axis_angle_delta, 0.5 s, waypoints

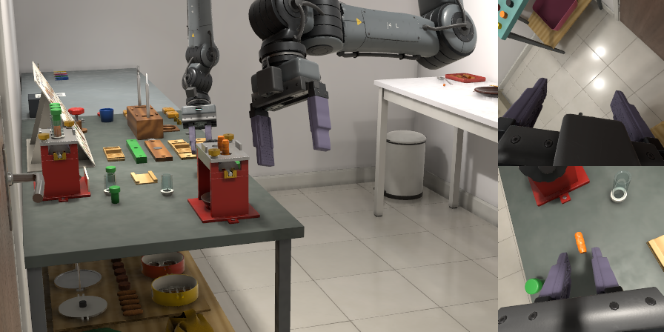R 173 -417 89, 26 55 -79, 87 -49 -5, 32. L 527 492 328, 18 44 -88, 29 -88 -37, 94. Base. Camera 1137 1326 593, -52 -81 -27, -84 54 0

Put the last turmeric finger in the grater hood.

right position: -0.1 0.5 -4.1; rotation: 0.59 -0.70 0.39 9.0
left position: 0.0 0.1 0.0
base: 0.0 0.0 0.0
